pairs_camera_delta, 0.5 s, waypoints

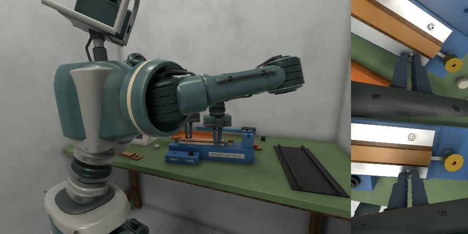R 185 109 794, 6 97 23, 100 -6 1, 8. L 65 93 893, 5 97 23, -100 5 -2, 8. Base. Camera 391, -6 -97 -23

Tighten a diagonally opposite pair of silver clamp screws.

R: position x=-5 y=-1 z=+4 rotation rx=+3.7 ry=+64.1 rz=+15.1 grip=-3 | L: position x=+6 y=+1 z=-4 rotation rx=+3.0 ry=+64.2 rz=+14.9 grip=-3 | base forward=+0 left=+0 turn_left=+0.0
